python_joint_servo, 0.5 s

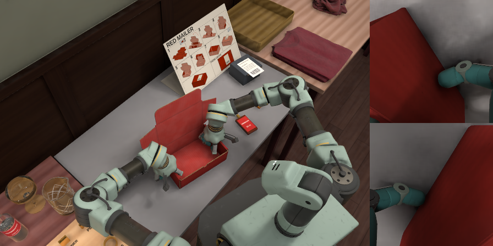R joints 87 31 -112 96 -117 78 134, 498 -160 0, 1 1 -100, 0 100 1, 12, tips 0 -17 133, 8 6 130, -13 8 131. L joints 83 30 -105 103 -118 65 150, 483 56 17, 8 -30 -95, -4 95 -30, 6, tips 0 17 125, 6 -5 130, -6 -5 131. Torso joints 331. Base. Camera -65 337 1185, 50 -32 -81, -54 -84 0
right.servo_j([1.524, 0.545, -1.961, 1.669, -2.043, 1.360, 2.333])
right.gripper.move(0.012)
right.move_thumb(0.000, -0.017, 0.133)
right.move_index(0.008, 0.006, 0.130)
right.move_middle(-0.013, 0.008, 0.131)
left.servo_j([1.448, 0.524, -1.834, 1.790, -2.059, 1.134, 2.617])
left.gripper.move(0.006)
left.move_thumb(0.000, 0.017, 0.125)
left.move_index(0.006, -0.005, 0.130)
left.move_middle(-0.006, -0.005, 0.131)
torso.move(0.331)
base.move(0.000, 0.000, 0.000)

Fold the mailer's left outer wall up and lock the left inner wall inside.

right.servo_j([1.518, 0.546, -1.964, 1.666, -2.044, 1.358, 2.331])
right.gripper.move(0.014)
right.move_thumb(0.000, -0.016, 0.132)
right.move_index(0.009, 0.006, 0.132)
right.move_middle(-0.015, 0.008, 0.133)
left.servo_j([1.438, 0.535, -1.821, 1.798, -2.050, 1.121, 2.605])
left.gripper.move(0.002)
left.move_thumb(0.000, 0.009, 0.126)
left.move_index(-0.008, 0.004, 0.119)
left.move_middle(0.008, 0.004, 0.119)
torso.move(0.330)
